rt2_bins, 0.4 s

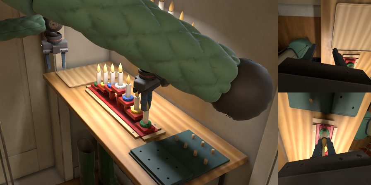R 630 -231 111, 0 0 -100, -100 -5 0, 16. L 645 311 105, 0 0 -100, 88 -48 0, 56. Base. Camera -170 -800 684, 71 53 -47, 62 -78 5

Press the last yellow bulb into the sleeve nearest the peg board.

0 127 128 130 128 128 128 189 128 128 128 128 128 128 125 128 128 128
